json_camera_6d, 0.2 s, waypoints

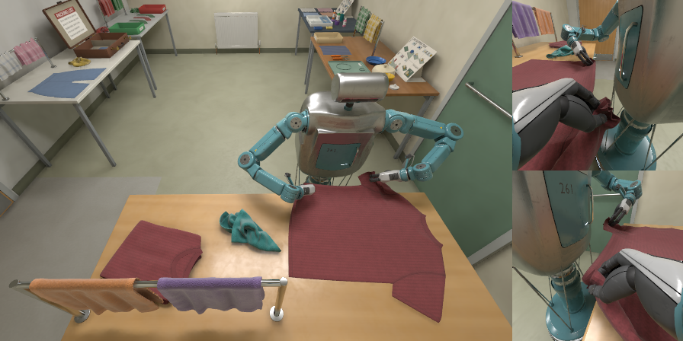R 254 93 1235, 0 3 100, 100 -1 0, 0, tips 16 41 122, 21 57 124, 4 55 124. L 630 32 1250, -23 6 97, 94 -25 24, 1, tips 16 -42 123, 20 -58 125, 4 -58 124. Base. Camera 1793, -1 -70 -72
{"right": {"position": [0.254, 0.093, 1.235], "rotation": [-0.008, -1.000, 0.030, 1.000, -0.008, 0.001], "gripper": 0.000, "thumb": [0.016, 0.041, 0.122], "index": [0.021, 0.057, 0.124], "middle": [0.004, 0.055, 0.124]}, "left": {"position": [0.630, 0.032, 1.250], "rotation": [-0.262, -0.965, 0.002, 0.937, -0.254, 0.238], "gripper": 0.001, "thumb": [0.016, -0.042, 0.123], "index": [0.020, -0.058, 0.125], "middle": [0.004, -0.058, 0.124]}, "base": [0.000, 0.000, 0.000]}

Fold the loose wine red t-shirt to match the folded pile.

{"right": {"position": [0.253, 0.093, 1.227], "rotation": [-0.003, -1.000, -0.001, 1.000, -0.003, -0.008], "gripper": 0.000, "thumb": [0.017, 0.054, 0.117], "index": [0.020, 0.048, 0.121], "middle": [0.005, 0.052, 0.123]}, "left": {"position": [0.630, 0.033, 1.234], "rotation": [-0.259, -0.966, -0.013, 0.937, -0.255, 0.237], "gripper": 0.000, "thumb": [0.017, -0.055, 0.117], "index": [0.020, -0.048, 0.121], "middle": [0.004, -0.055, 0.123]}, "base": [0.000, 0.000, 0.000]}
